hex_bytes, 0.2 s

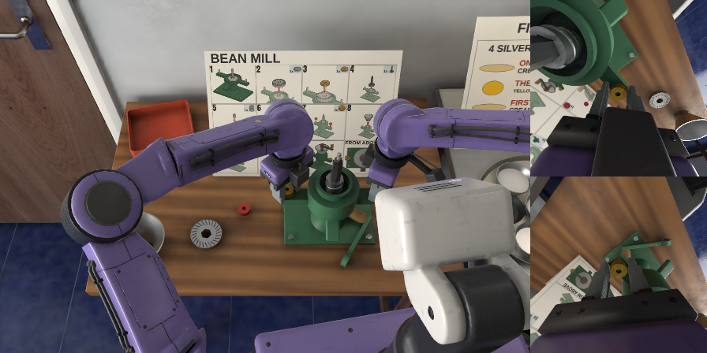R 211 847 506, 0 100 0, -48 0 -88, 34. L 20 846 508, 0 100 0, -76 0 -65, 34. Base. Camera 979, -2 84 54, 100 3 0

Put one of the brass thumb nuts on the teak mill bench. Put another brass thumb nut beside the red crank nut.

8058017F9808801DB3A3C7F67FD8017FC800DC2A48800800800
